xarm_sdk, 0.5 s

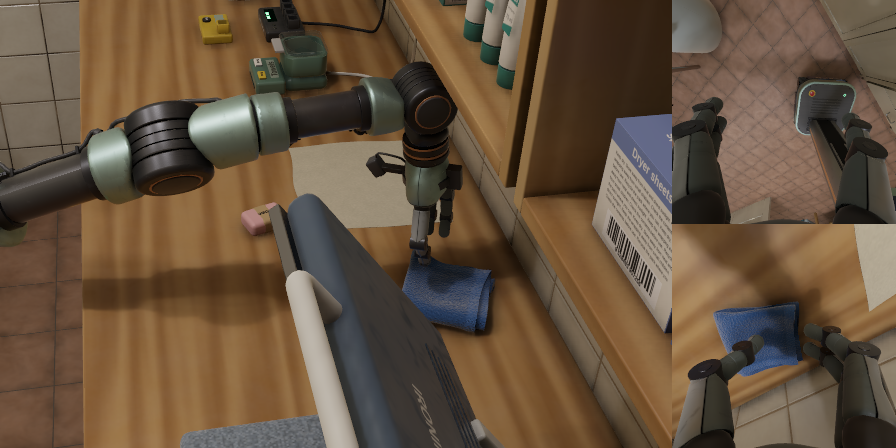R 472 -729 73, 11 -8 -99, 97 24 9, 44, tips 0 -32 146, 12 30 147, -12 30 146. L 314 326 18, 0 0 -100, 0 -100 0, 126, tips 0 75 145, 12 -74 147, -12 -74 147. Camera -523 -1192 917, 68 42 -60, 55 -84 3
right.set_servo_cartesian([472.0, -729.1, 73.0, 174.8, 6.0, 103.6])
right.set_gripper_position(297)
right.move_thumb(0.0, -31.5, 145.7)
right.move_index(11.5, 29.8, 146.5)
right.move_middle(-11.5, 29.5, 146.4)
left.set_servo_cartesian([313.8, 325.6, 18.5, -180.0, 0.1, 0.0])
left.set_gripper_position(850)
left.move_thumb(0.0, 75.2, 145.4)
left.move_index(11.5, -74.1, 146.5)
left.move_middle(-11.5, -74.1, 146.5)

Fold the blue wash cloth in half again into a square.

right.set_servo_cartesian([478.3, -723.1, 65.4, 180.3, 9.0, 104.1])
right.set_gripper_position(306)
right.move_thumb(0.0, -32.0, 145.6)
right.move_index(11.5, 31.0, 146.4)
right.move_middle(-11.5, 31.0, 146.2)
left.set_servo_cartesian([313.5, 325.5, 18.6, -180.0, 0.0, 0.0])
